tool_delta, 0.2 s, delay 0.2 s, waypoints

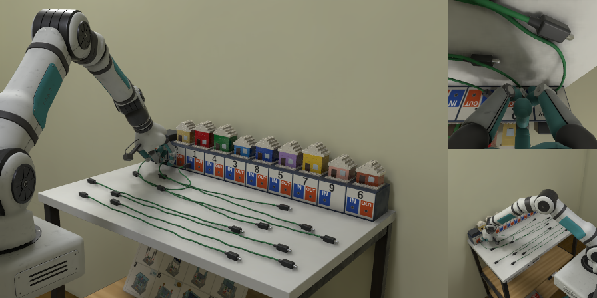R -179 478 1563, 33 85 42, -3 -43 90, 22, tips 0 13 126, -13 10 110, 11 15 147, 14 -19 83, -17 -6 147. Base. Camera 504, 0 27 96, 100 -2 0

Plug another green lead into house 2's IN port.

R499500499500500501497t500514474i493497485m491487496r498502509l515506496 B500500500
